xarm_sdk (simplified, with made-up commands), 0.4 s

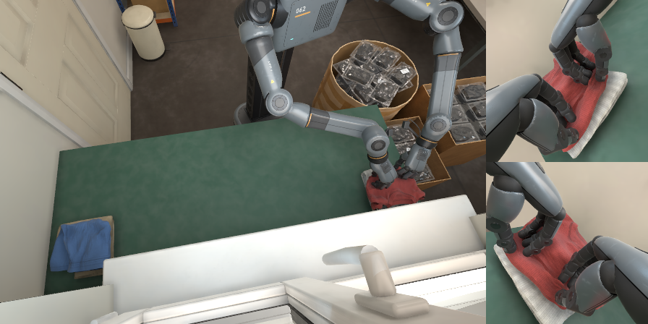R 689 59 47, 2 8 -100, 98 19 4, 9, tips 17 33 124, 25 59 124, 6 58 124, -13 54 121. L 692 152 43, -1 -10 -99, -77 64 -6, 8, tips 17 -33 123, 24 -57 124, 6 -58 124, -13 -53 121. Base. Camera 743 -566 974, -34 17 -93, 42 91 1
right.set_servo_cartesian([688.6, 58.6, 46.7, 177.8, -4.5, 100.8])
right.set_gripper_position(81)
right.move_thumb(17.0, 33.1, 123.6)
right.move_index(24.6, 59.0, 124.2)
right.move_middle(5.6, 58.4, 124.1)
right.move_ring(-13.2, 54.0, 120.5)
left.set_servo_cartesian([691.8, 151.5, 42.8, -176.8, -4.8, -129.8])
left.set_gripper_position(74)
left.move_thumb(16.8, -32.8, 123.3)
left.move_index(24.4, -57.2, 124.1)
left.move_middle(5.6, -58.3, 124.3)
left.move_ring(-13.1, -53.1, 121.1)
base.move(0.0, 0.0, 0.0)

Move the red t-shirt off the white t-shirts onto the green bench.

right.set_servo_cartesian([687.8, 58.1, 43.6, 166.9, 0.2, 99.7])
right.set_gripper_position(85)
right.move_thumb(17.1, 33.2, 123.6)
right.move_index(24.6, 58.9, 123.9)
right.move_middle(5.6, 58.6, 124.3)
right.move_ring(-13.2, 53.8, 120.4)
left.set_servo_cartesian([691.8, 151.6, 40.6, -177.0, -4.9, -129.8])
left.set_gripper_position(76)
left.move_thumb(16.6, -32.7, 123.3)
left.move_index(24.5, -57.1, 124.4)
left.move_middle(5.6, -58.3, 124.5)
left.move_ring(-13.2, -52.9, 121.1)
base.move(0.1, 0.0, 0.0)
